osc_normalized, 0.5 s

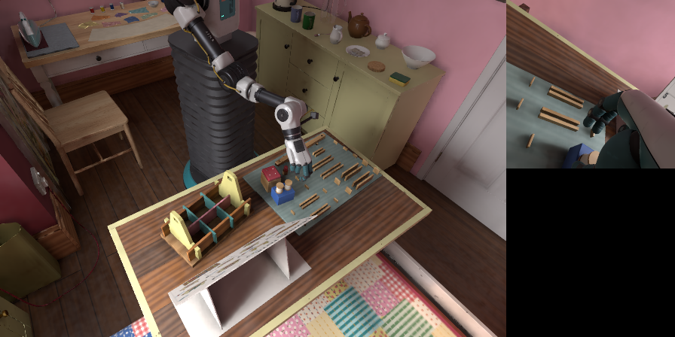R 662 -235 132, -1 0 -100, 92 -39 0, 44, tips 15 18 124, 24 77 125, 6 76 125, -10 40 66, -22 39 60. Base. Camera 1019 -919 966, -43 51 -74, 74 67 3

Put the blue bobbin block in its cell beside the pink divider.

[-0.074, -0.197, 0.001, 0.001, 0.000, 0.007, 0.10, 0.000, 0.000, 0.000, 0.000, 0.000, 0.000, 0.000, 0.000, 0.000, 0.000, 0.000, 0.000, 0.000, 0.000, 0.000, 0.000, 0.000, 0.000]
